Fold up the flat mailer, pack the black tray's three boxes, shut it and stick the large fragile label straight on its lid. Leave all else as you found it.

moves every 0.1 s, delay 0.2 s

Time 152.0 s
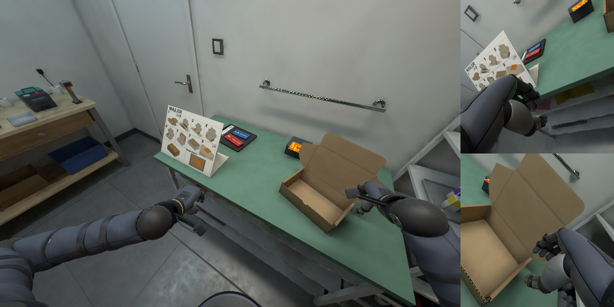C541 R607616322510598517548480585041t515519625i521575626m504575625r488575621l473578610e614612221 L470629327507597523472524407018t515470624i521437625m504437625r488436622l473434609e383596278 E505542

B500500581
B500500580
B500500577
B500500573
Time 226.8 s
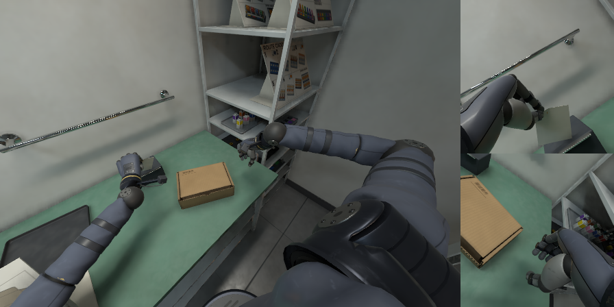C541 R518616372500600500446500584031t515524624i521570625m504570625r487571622l473572609e606564321 L403616371471561574530579447000t511461624i517453624m506455565r490458558l478459552e401606245 E466542

Lt505490498i501506498
Ll501500500
hold
Lt505490497i501507497
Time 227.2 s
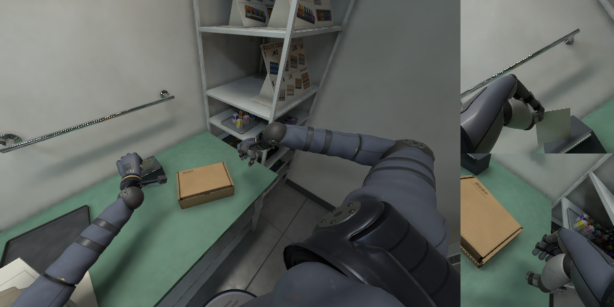C541 R517616372500600500446500584031t515524624i521570625m504570625r487571622l473572609e606564321 L403615372471561574530579447000t511461624i518454624m506456566r490458558l478459553e401606245 E466542

hold
Lm500500501r500501501l500501501
hold
hold
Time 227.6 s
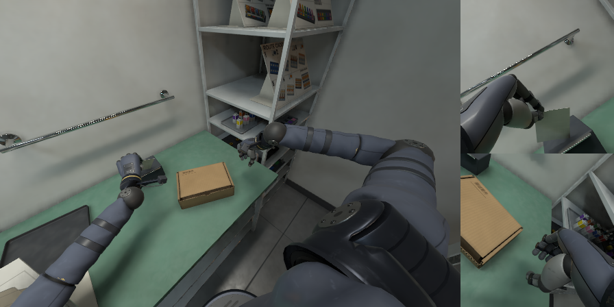C541 R517616372500600500446500584031t515524624i521570625m504570625r487571622l473572609e606564321 L403616372471561574530579447000t511460624i517452624m506456566r490458558l479459553e401606245 E466542

hold
hold
hold
hold
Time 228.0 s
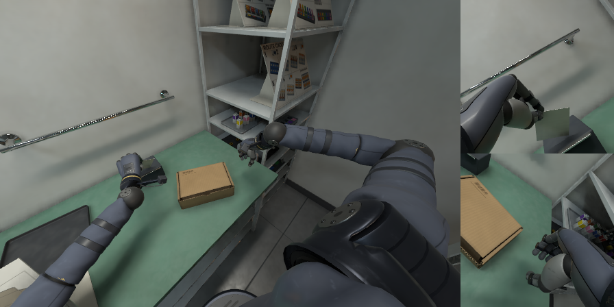C541 R517616372500600500446500584031t515524624i521570625m504570625r487571622l473572609e606564321 L403616372471561574530579447000t511460624i517452624m506456567r490459559l478460554e401606245 E466542

R476493504500499505500t500504500i500496500m500496500r500496500l500496500
R452485507500497510500e470546518
R441483509501496511500e460546522
R441485509501497511500t500502500i500499500m501500500
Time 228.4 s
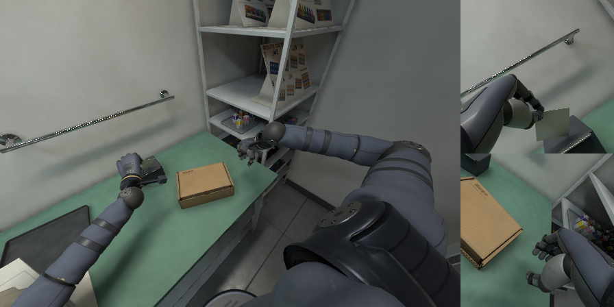C541 R510614373495600500446497584027t515525624i521568625m504568625r487569622l473570610e599574325 L402615372471561574530579447000t511460624i517452624m506456567r490459559l478460554e401606245 E466542

R441487507501497512500t501508498i500497499m500499499
R442488507501497512500t500501500i499500500m500500501
R442490507501497512500t500506499i500497500m500498500
R442493506501497512500t499496501i500501501m500500501
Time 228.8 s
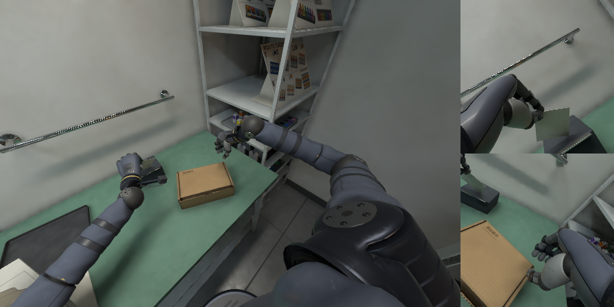C541 R488608376480598500443489581022t515529624i521566625m504566625r487567622l473568609e585586331 L403616372471561574530579447000t511460624i517452624m506456567r490459559l478460554e401606245 E466542

R441497506501497512500
R439500505501497513500
R437503504501496514500
R436505504501496514500
